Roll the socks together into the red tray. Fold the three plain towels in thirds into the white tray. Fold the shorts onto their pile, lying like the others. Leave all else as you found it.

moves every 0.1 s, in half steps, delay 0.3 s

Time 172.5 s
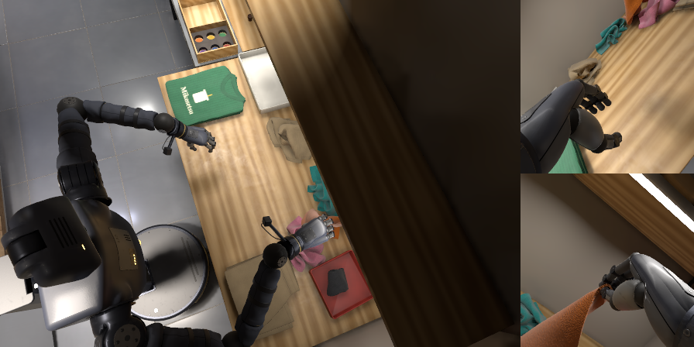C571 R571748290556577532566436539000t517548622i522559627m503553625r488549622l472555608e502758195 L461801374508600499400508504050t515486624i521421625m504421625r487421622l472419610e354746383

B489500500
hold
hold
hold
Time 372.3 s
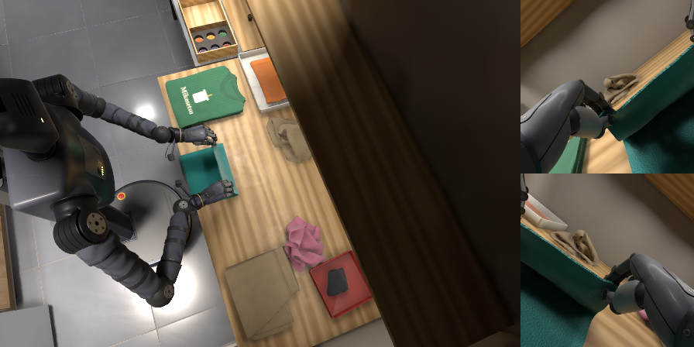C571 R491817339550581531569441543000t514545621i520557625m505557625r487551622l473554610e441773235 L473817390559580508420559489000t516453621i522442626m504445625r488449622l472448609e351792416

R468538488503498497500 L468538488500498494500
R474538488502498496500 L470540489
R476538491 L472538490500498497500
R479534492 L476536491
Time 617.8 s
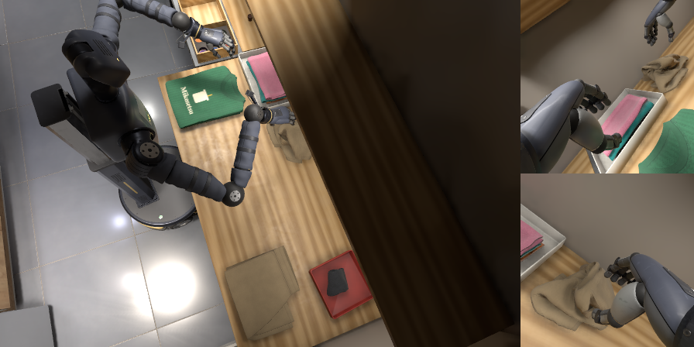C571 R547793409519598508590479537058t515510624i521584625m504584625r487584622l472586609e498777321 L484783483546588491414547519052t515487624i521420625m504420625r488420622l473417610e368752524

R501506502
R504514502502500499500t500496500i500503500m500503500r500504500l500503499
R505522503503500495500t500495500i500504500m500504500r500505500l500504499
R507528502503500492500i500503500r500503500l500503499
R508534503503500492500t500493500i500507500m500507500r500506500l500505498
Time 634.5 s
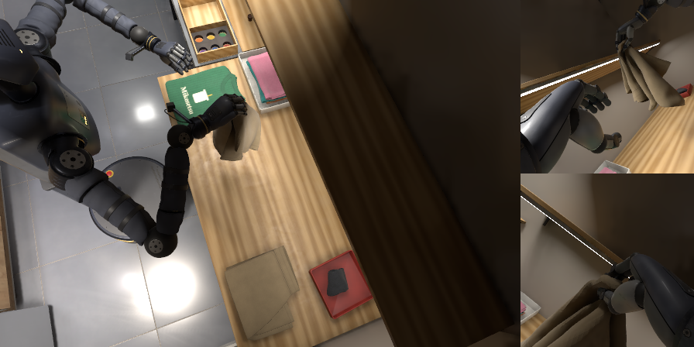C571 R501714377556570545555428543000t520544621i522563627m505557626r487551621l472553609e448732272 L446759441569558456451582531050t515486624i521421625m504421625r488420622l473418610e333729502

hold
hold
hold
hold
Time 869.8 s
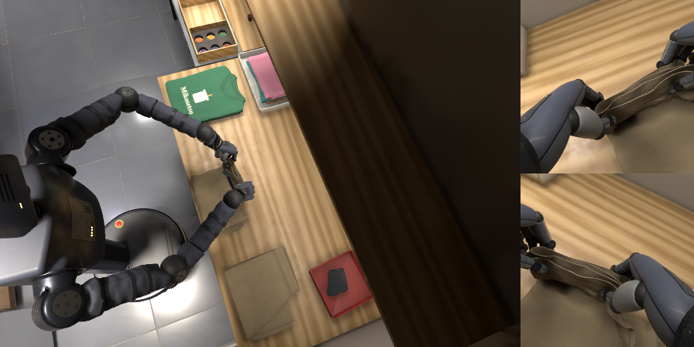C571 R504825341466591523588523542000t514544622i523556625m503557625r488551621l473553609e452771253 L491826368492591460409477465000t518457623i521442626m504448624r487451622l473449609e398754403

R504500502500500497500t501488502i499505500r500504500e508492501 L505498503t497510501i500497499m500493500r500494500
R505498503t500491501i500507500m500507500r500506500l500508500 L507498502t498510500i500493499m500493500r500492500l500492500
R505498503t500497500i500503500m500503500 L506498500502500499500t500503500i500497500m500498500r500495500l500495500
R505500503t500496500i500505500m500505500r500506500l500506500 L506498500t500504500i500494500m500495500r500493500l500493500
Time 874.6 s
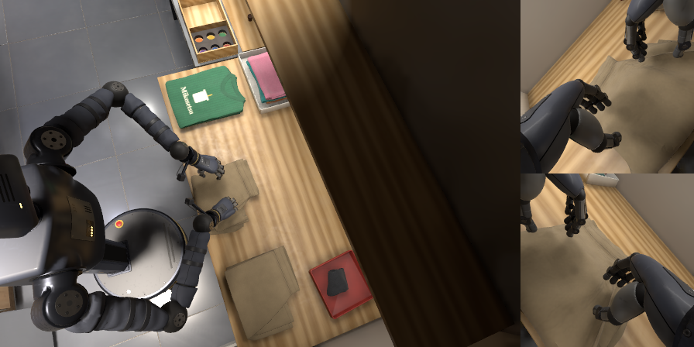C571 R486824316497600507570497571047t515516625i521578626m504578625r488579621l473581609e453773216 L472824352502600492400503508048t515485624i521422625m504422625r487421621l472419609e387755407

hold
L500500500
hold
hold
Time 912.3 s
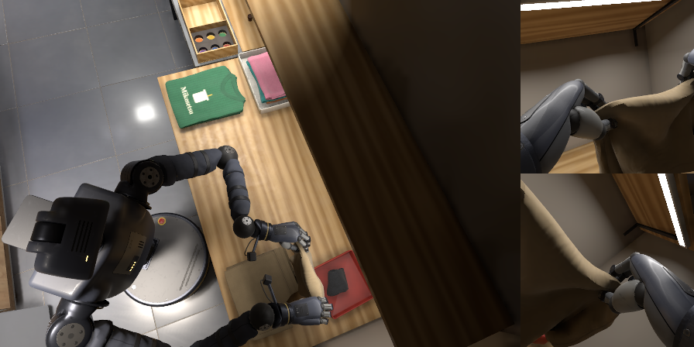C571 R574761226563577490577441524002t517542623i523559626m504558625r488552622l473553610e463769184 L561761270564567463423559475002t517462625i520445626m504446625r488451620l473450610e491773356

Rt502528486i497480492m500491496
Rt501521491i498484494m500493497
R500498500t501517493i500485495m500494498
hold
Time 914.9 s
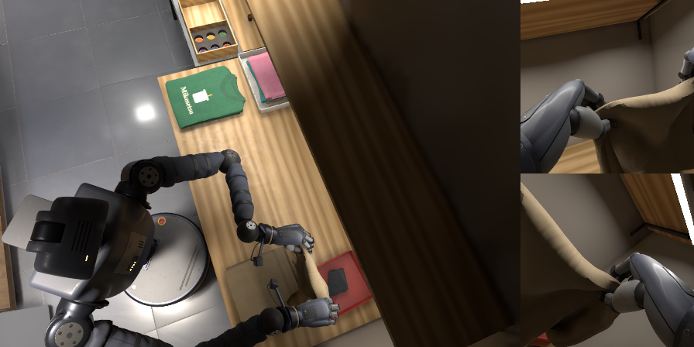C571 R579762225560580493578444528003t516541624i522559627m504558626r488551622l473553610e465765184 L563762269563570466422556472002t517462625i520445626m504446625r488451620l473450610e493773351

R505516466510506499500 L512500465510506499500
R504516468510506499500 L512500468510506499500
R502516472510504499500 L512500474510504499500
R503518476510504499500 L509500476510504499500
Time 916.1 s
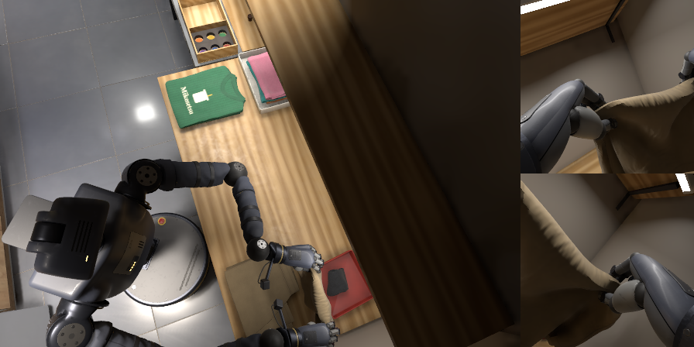C571 R581773209561579504579439507003t516541624i522559627m504558626r488551622l473553610e460771180 L570764254560576475421561493002t517462625i520445626m504446625r488451620l473450610e500770338

R494530500502500490500 L489536499501500492500
R493528498502500490500 L489534499501500492500
R490522498501500492500 L486528499499500490500
R487520498499500490500 L483524499499500490500
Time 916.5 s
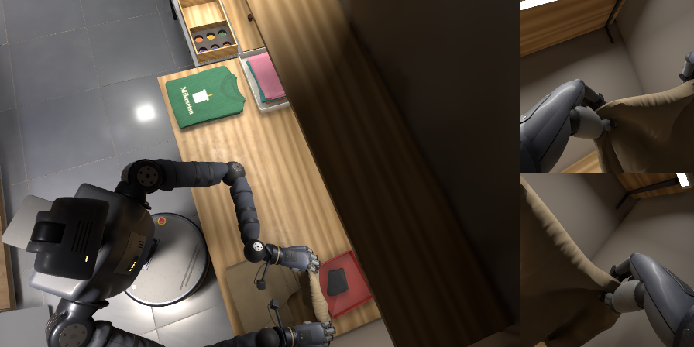C571 R580780209565576505575434507003t516541624i522559627m504558626r488551622l473553610e457777181 L569771254565572476425566493002t517462625i520445626m504446625r488451620l473450610e498773339

R483518499501500489500 L479520497501500489500
R477516498502500490500 L475518495502500490500e491512505
R473514497502500490500 L470516497502500490500e491512505
R472512495501502489500 L469514498499500490500e488514505
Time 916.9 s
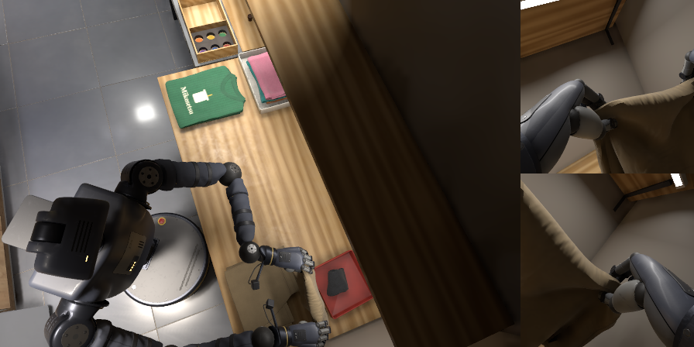C571 R578785208571570505570429507003t516541624i522559627m504558626r488551622l473553610e452783182 L566777253570567476430571493002t517462625i520445626m504446625r488451620l473450610e495778340

R470510497499500490500 L468514496499500490500
R472508498501500492500 L468512496501500492500
R478504496500500494500 L476506497502500493500
R485502498502500496500 L485504498
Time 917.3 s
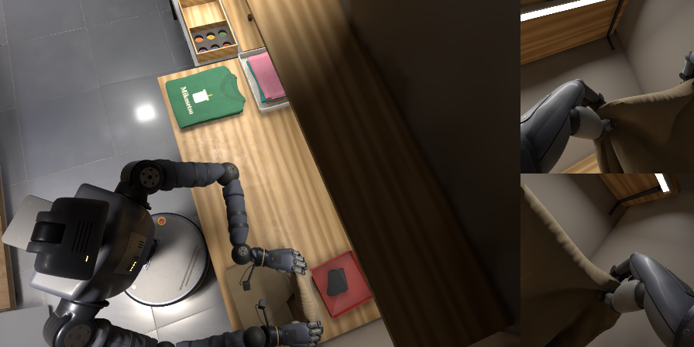C571 R573788208576565505565424505003t516541624i522559627m504558626r488551622l473553610e446790184 L560780252575562476435576494002t517462625i520445626m504446625r488451620l473450610e492781341

R493500498500500497500 L492502499
hold
hold
hold
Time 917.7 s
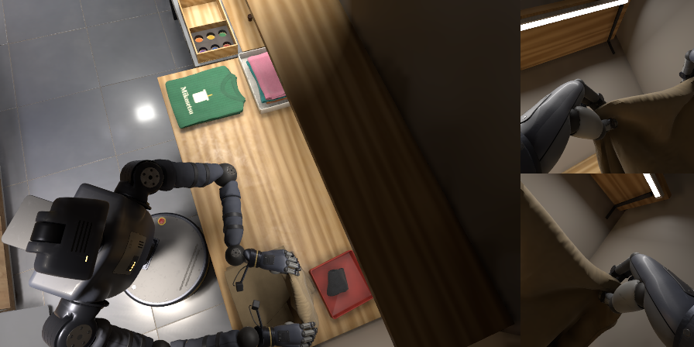C571 R569789207578562506562421505003t516541624i522559627m504558626r488551622l473553610e441795184 L556782252577559477438578495002t517462625i520445626m504446625r488451620l473450610e490783341

hold
hold
hold
L498496501
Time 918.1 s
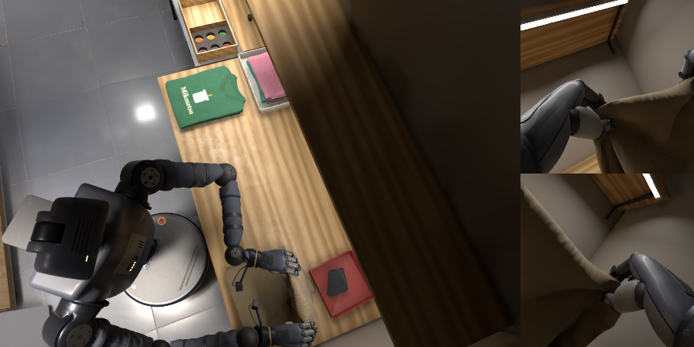C571 R569789207579562506561421505003t516541624i522559627m504558626r488551622l473553610e440795184 L556782252577559477438578495002t517462625i520445626m504446625r488451620l473450610e490784341

hold
hold
hold
hold
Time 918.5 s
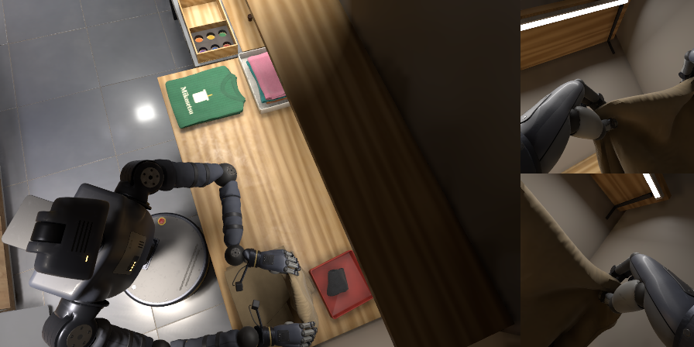C571 R569789207579562506561421505003t516541624i522559627m504558626r488551622l473553610e440795184 L556782252577559477438578495002t517462625i520445626m504446625r488451620l473450610e490783341

hold
hold
hold
hold
hold
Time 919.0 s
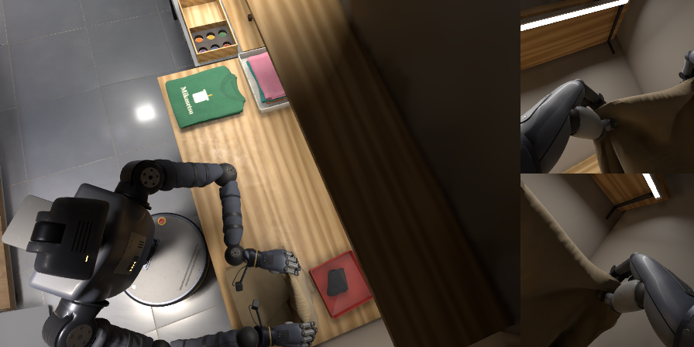C571 R569789207579562506561421505003t516541624i522559627m504558626r488551622l473553610e440795184 L556782252577559477438578495002t517462625i520445626m504446625r488451620l473450610e490783341

hold
hold
R494502500 L496502498500500497500
R492506499500500497500 L492508499500500494500
R487512498502500493500 L486514499499500493500
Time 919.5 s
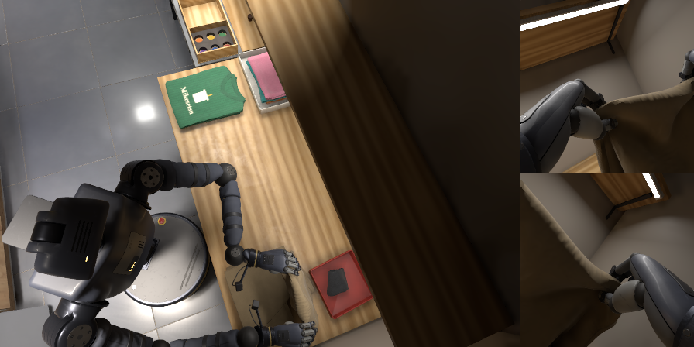C571 R569789207579562506561421505003t516541624i522559627m504558626r488551622l473553610e440795184 L556782252577559477438578495002t517462625i520445626m504446625r488451620l473450610e490783341

R485516498502500490500 L482518497501500492500
R482518497501500489500 L478522496502500490500
R480520496501500489500 L476524497501500489500
R479522497501500489500 L476524497501500489500
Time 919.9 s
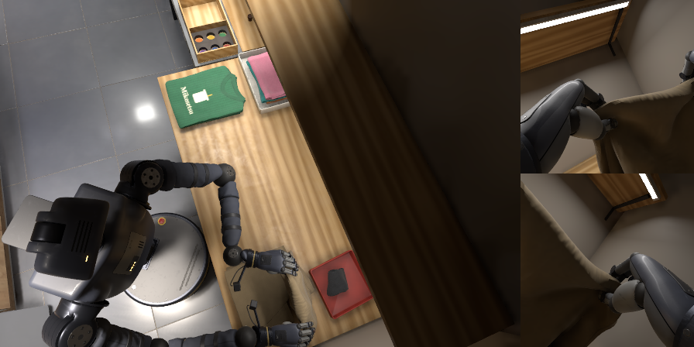C571 R567791207580559506559419505003t516541624i522559627m504558626r488551622l473553610e438797185 L554784251579556477441581495002t517462625i520445626m504446625r488451620l473450610e489785342

R477522498501500489500 L476524497501500489500
R476520497501500489500 L476524497501500489500e490510498
R478520496501500489500 L475524495501500489500
R479520497501500489500 L475522495501500489500
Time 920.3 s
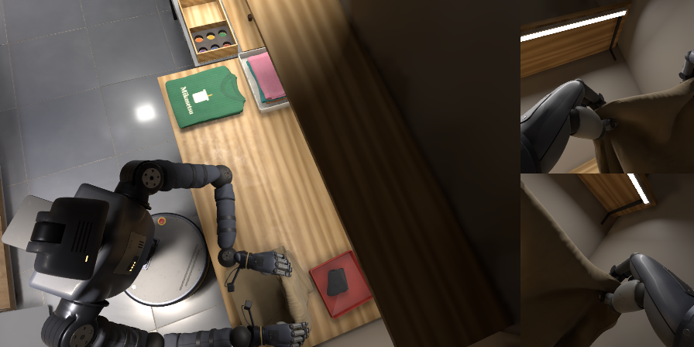C571 R564794206585553507553415504003t516541624i522559627m504558626r488551622l473553610e433802189 L550788251583551477447585495002t517462625i520445626m504446625r488451620l473450610e486788341

R476520497501500492500 L475524498501500492500
R476518497500500494500 L476522500500500494500
R476516497500500494500 L475522498500500494500
R477518498500500494500 L473520497500500494500
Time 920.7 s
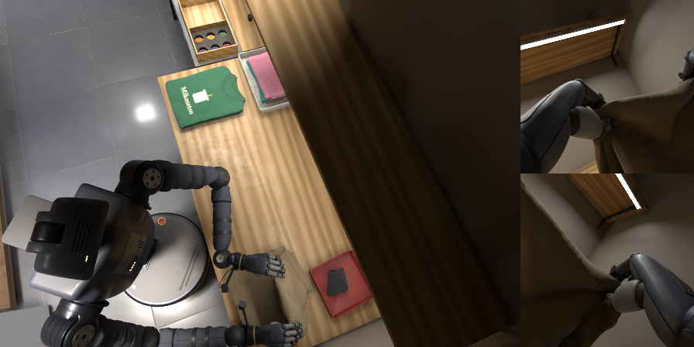C571 R558799205589545507545411504002t516541624i522559627m504558626r488551622l473553610e427806193 L544793250587543478455589496002t517462625i520445626m504446625r488451620l473450610e483791341

R475520498500500494500 L473520497499500496500
R475518498499500493500 L475522498499500496500
R475518498 L475520498499500493500
R475516498500500494500 L475520498500500494500
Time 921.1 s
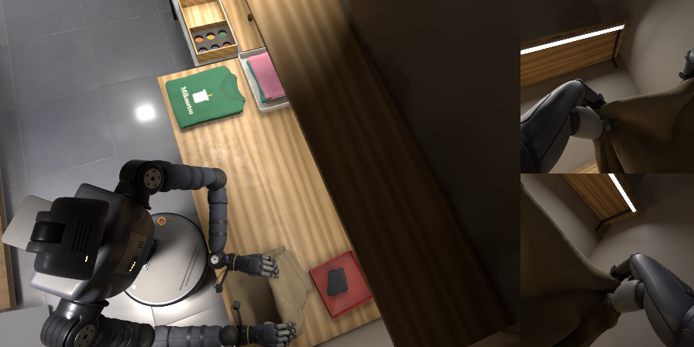C571 R553803205591541507541409504002t516541624i522559627m504558626r488551622l473553610e422808196 L538798249589539478459591496002t517462625i520445626m504446625r488451620l473450610e480794340

R475516498500500494500 L473520497500500494500e493506495
R476516500500500494500 L475516498500500494500
R479512500500500494500 L477514498500500494500
R483512499 L482512500
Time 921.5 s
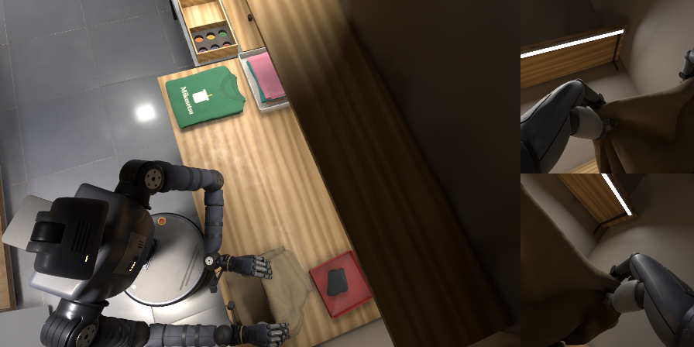C571 R548806204592537507537407504002t516541624i522559627m504558626r488551622l473553610e416810197 L533803249591536478462593496002t517462625i520445626m504446625r488451620l473450610e477797339

R489506499500500497500 L487508501
R494502500
R498502501
L500500500
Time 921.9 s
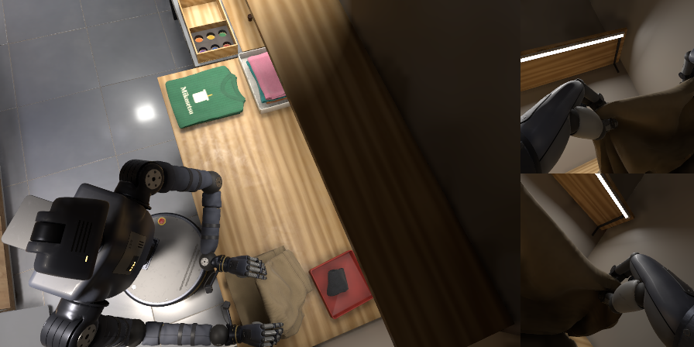C571 R544809204593535507535406504002t516541624i522559627m504558626r488551622l473553610e412812199 L529805248592533478465594496002t517462625i520445626m504446625r488451620l473450610e475798338

L500500500499500498500
hold
hold
hold
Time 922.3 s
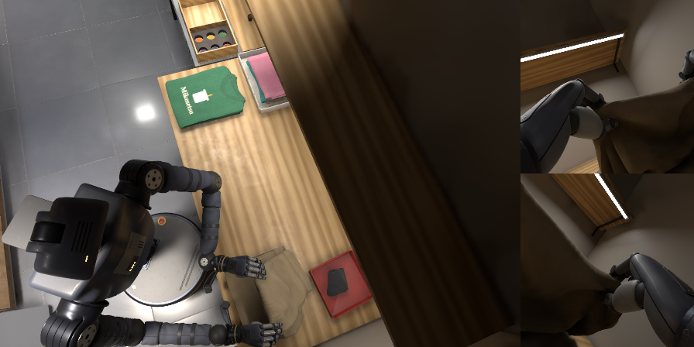C571 R543809204594534507534406504002t516541624i522559627m504558626r488551622l473553610e412812199 L528806248592533478465594496002t517462625i520445626m504446625r488451620l473450610e475798338

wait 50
R496500501 L494500502
R491500502 L490500504
R484500503499500498500 L483502505499500498500
R480500504497500497500 L478502506
R476502505 L476504505499500498500
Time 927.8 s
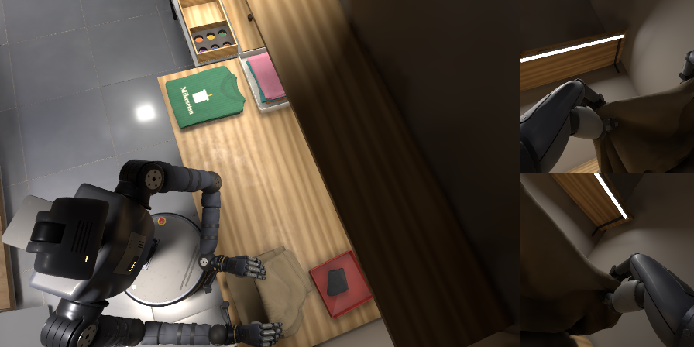C571 R543810204594534507534406503002t516541624i522559627m504558626r488551622l473553610e411812199 L528806248592532477466594496002t517462625i520445626m504446625r488451620l473450610e475799338

R474502507499500498500 L476506505497500497500
R476502505497500497500 L473508505497498497500
R476502505 L473508505497498497500
R476504503497498497500 L474508504
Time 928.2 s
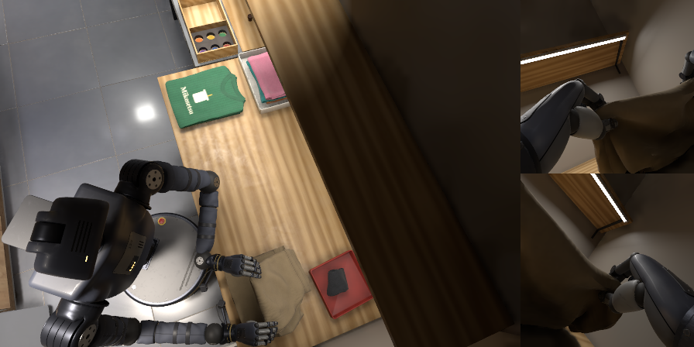C571 R538810205594533507533406505002t516541624i522559627m504558626r488551622l473553610e407813200 L523807249592531477467594495002t517462625i520445626m504446625r488451620l473450610e473800339

R476506503 L476508503500500497500
R477506501499500498500e481504511 L477510501499500496500
R477506501500500497500 L477510501
R479506503499500496500 L477512501499500498500e493504495
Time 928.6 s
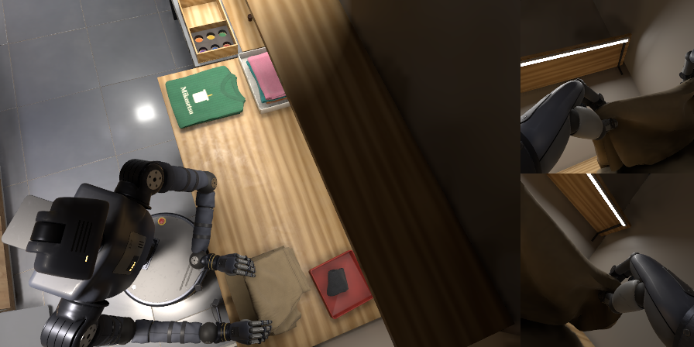C571 R533811206595531507531405507002t516541624i522559627m504558626r488551622l473553610e402813200 L518808250593529477469595494002t517462625i520445626m504446625r488451620l473450610e470801339

R479510500 L476514500499500498500e493504492
R480512499499500498500 L477514498497500497500
R480514499500500497500 L479516500
R479514500499500496500 L479518500
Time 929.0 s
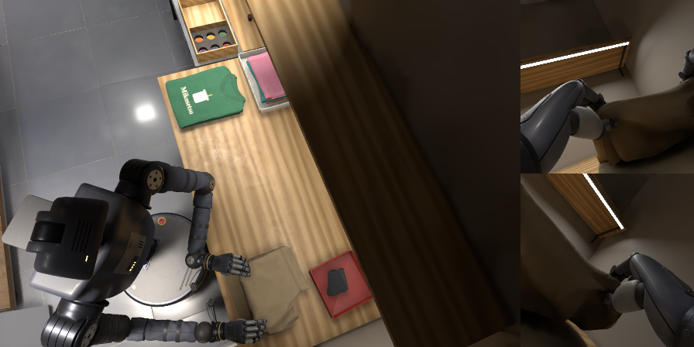C571 R528812206595530506529405507002t516541624i522559627m504558626r488551622l473553610e398814202 L513811250594527477471595493002t517462625i520445626m504446625r488451621l473450610e468803338

R479516500 L479518500499500498500
R483516499499498498500 L480518499499498496500
R486514499 L483518499
R489512499499500498500 L489514499
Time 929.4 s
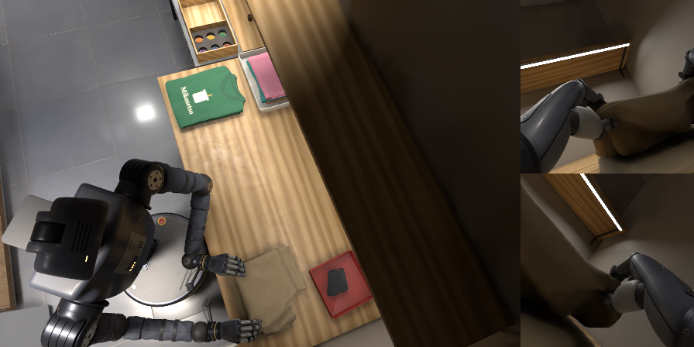C571 R524815206596528506527404508002t516541624i522559627m504558626r488551622l473553610e395814203 L509815250594526477472596492002t517462625i520445626m504446625r488451621l473450610e465804337

R492508499 L492508499
R496504498
hold
R500500500 L500500500
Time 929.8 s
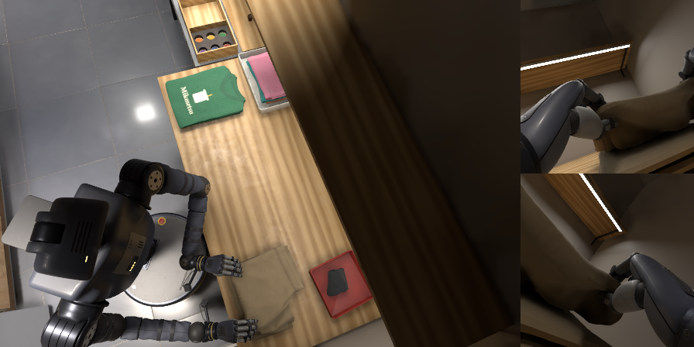C571 R521818206596527507526404509002t516541624i522559627m504558626r488551622l473553610e392814204 L506818250595524478474596491002t517462625i520445626m504446625r488450621l473450610e463806335

hold
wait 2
R499500498 L499502498
R496504498 L496504498
R495508497 L495506497499500498500
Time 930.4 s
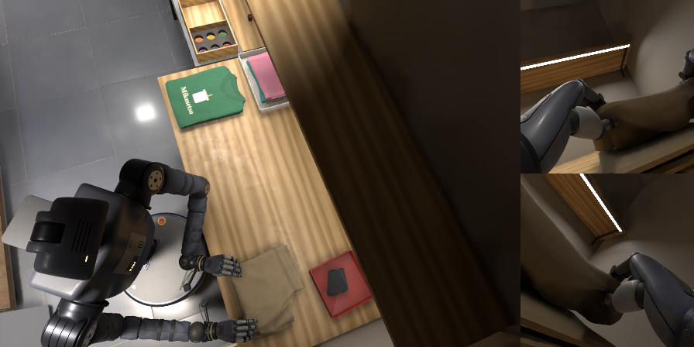C571 R521818206596527506526404509002t516541624i522559627m504558626r488551622l473553610e392814204 L505818250594524478474596491002t517462625i520445626m504446625r488450621l473450610e462806335

R493510495 L493508495
R492510494500500497500 L493510495
R492512494 L493512495
R492512494 L492514494502502499500
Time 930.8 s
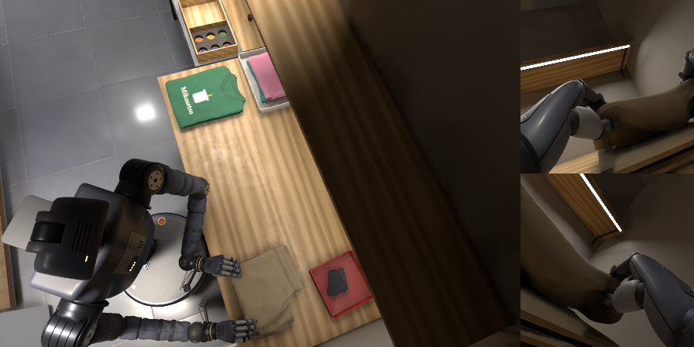C571 R520820205596527507526404509002t516541624i522559627m504558626r488552622l473553610e392814204 L505819249595523477474596491002t517462625i520445626m504446625r488450621l473450610e462806334

R492512494 L492514494
R492514494502502499500 L492512494
R492514494 L492512494
R492510494 L493512495
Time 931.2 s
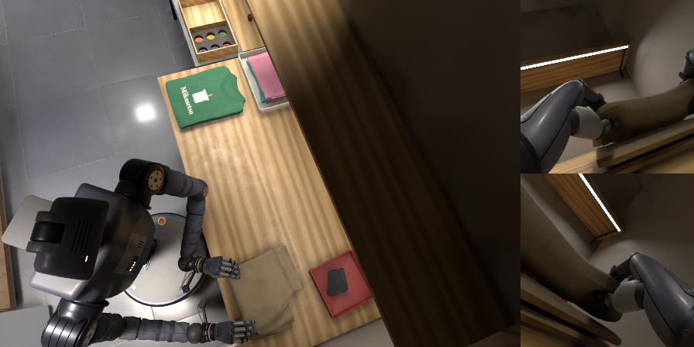C571 R519822204596526507525404509002t516541624i522559627m504558626r488552622l473553610e391814204 L503822248595523477475596492002t517462625i520445626m504446625r488450621l473450610e461807332

R493510492 L493510495
R495508494 L495508497
R497504497 L496504498
R497502500 L499502498
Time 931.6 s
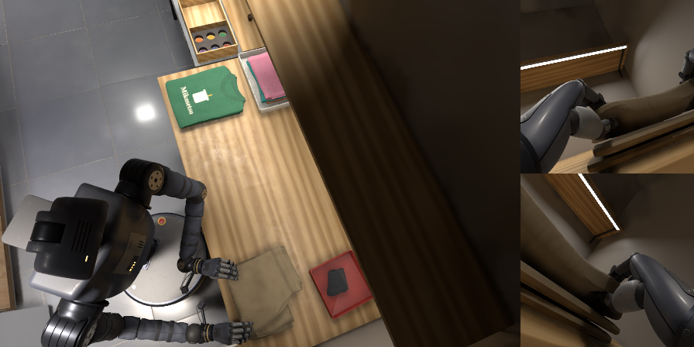C571 R517825202597525506525403508002t516541624i522559627m504558626r488552622l473553610e391814204 L502825247595523477475596492002t517462625i520445626m504446625r488450621l473450610e459808330

hold
hold
hold
hold
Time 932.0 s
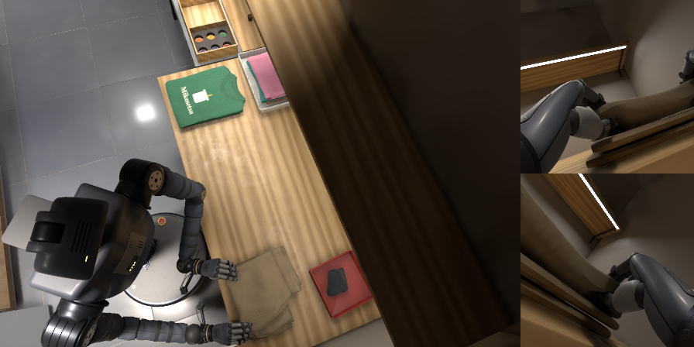C571 R517826202597525506525403508002t516541624i522559627m504558626r488552622l473553610e391814204 L501826246595523477475596492002t517462625i520445626m504446625r488450621l473450610e459809329

R500498500 L500498500t504459476i499524488
R502496499t501510496i499490496m500496498r500502500l500503500 L500496500t502470485i500517492m501507496r500499500l499497500
Rt500499500i499496498m500499499r500506500l500505500 L501496502t499491496i500504498m500499499r499493501l499493500
R500496500t499493501i499500499m500501500r500508500l499508500 L501496502t498501500i499498500m500496500r499492501l499489500
R501496502t499491501i500503499m500504500r500509500l500508500 L501496502t497506500i499493500m500493500r500490500l500489500
R501496502i500503499r500505500 L500496500t497503500i500496499m500496500r500495500l501495500
R501496502t499492500i500505500m500505500r500505500l500506500 L500496500t498507499i500492499m500493500r500493500l501494500
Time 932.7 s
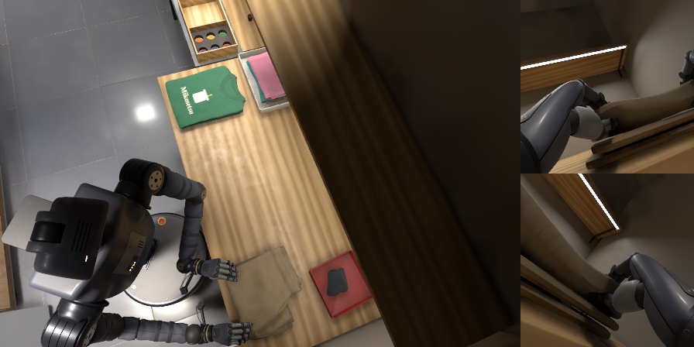C571 R517826202597525506525403508004t516540624i521559626m504558626r488554622l473556609e391814204 L502825246595523477475596492003t518463625i522444626m504444625r488448621l472447610e459808329

R501496502t500497499i500503500 L501496502t499504499i500497500m500498500r500497500l500497500
Rt500496499i500505500m500505499r500505500l500506500 Lt500509499i500495500m500495500r500494500l500494500
R500496500t500499500i500503500 L501498502t500507499l500495500
R500496500t500496500i500505500m500505500r500505500l500505500 L500496500t500508499i500495500m500495500r500494500l500494500
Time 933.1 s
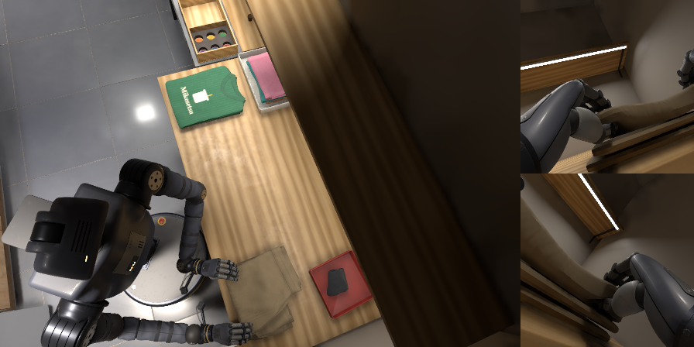C571 R517825202597525506525403508017t515530625i521562625m504563626r488563622l473564610e391814204 L502825246595523477475596492016t514469625i521438625m504438625r488438621l473437610e459808330

R501496502t500496500i500504500m500504500r500505500l500504500 L500496500t500508499i500495500m500495500r500495500l500495500
Rt500495500i500505500m500505500r500505500l500505500 L500496500t500508500i500495500m500495500r500495500l500495500
R500496500 Lt500507500m500496500
R495496497i500503500r500502500 L493500498500500497500t500506501i500498500r500498500
